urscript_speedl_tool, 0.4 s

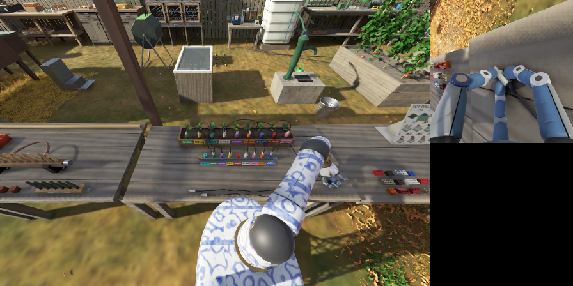R 705 810 345, 54 71 -45, -54 71 46, 15, tips 0 -17 147, 15 5 146, -13 5 145. Base. Head 0 51. Camera 825, 0 78 63, 100 0 0

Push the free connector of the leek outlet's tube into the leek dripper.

speedl(in_tool([0.001, 0.000, 0.001, 0.00, 0.01, 0.02]), a=5)
rq_move(232)
set_thumb([0.000, -0.029, 0.000])
set_index([-0.028, -0.017, -0.009])
set_middle([0.030, -0.018, -0.011])
set_base([0.000, 0.000, 0.000])
set_head([0.00, 0.00])
